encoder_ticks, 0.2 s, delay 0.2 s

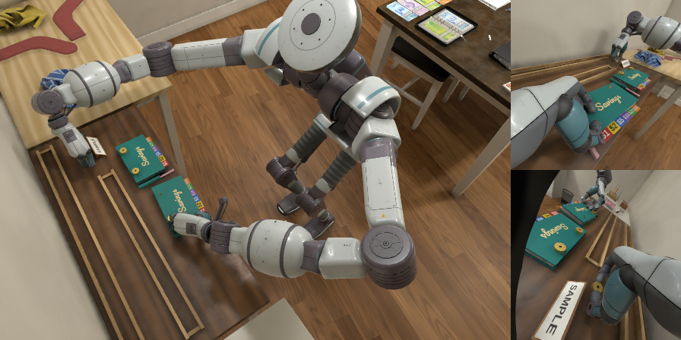R joints 104 47 -52 64 103 -91 -73, 851 -380 20, 1 0 -100, 5 100 0, 9, tips 25 36 133, 26 76 135, 9 54 86. L joints 143 50 -124 113 126 -19 12, 666 31 25, -35 -53 -77, -84 55 0, 9, tips 25 -38 133, 26 -80 135, 8 -55 93. Torso joints 276. Camera 874 633 1218, -34 -43 -83, -80 60 1
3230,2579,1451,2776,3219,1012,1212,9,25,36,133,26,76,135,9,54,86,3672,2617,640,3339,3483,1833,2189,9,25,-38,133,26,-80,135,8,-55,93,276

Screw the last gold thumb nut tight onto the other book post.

3285,2541,1427,2781,3250,887,1107,0,25,44,131,27,69,132,9,54,80,3666,2618,643,3338,3484,1835,2183,11,20,-36,134,26,-79,136,8,-55,92,273
